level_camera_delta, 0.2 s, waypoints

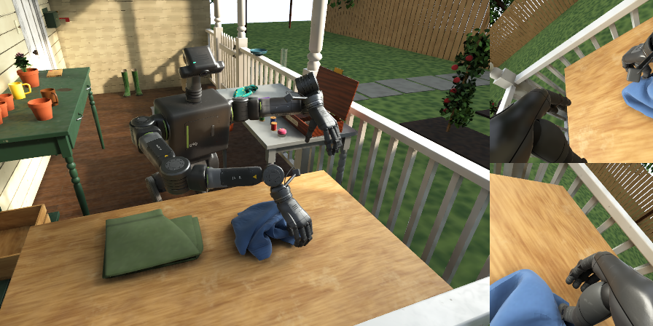R 172 718 776, 0 100 0, 70 0 -71, 32, tips 15 23 124, 21 70 125, 4 71 125, -12 71 122, -27 73 109. L 265 508 1014, 0 100 0, -56 0 83, 96, tips 15 12 123, 21 -106 124, 4 -106 125, -13 -107 122, -28 -104 102. Base. Camera 756, 0 50 87, 100 0 0

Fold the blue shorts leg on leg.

R493508505500497500501t500500500i500500500m500501500r500500500l500500500 L499500499500500500500
